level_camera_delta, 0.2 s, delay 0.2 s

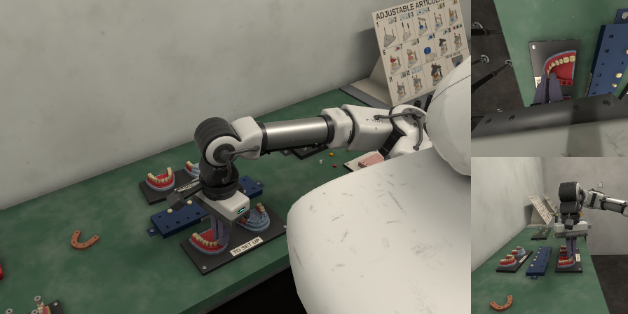R -35 649 615, 0 100 0, -69 0 72, 5. Base. Camera 689, -1 60 80, 100 1 0

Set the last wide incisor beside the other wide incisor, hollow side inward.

R500508500500500500495 B500500500
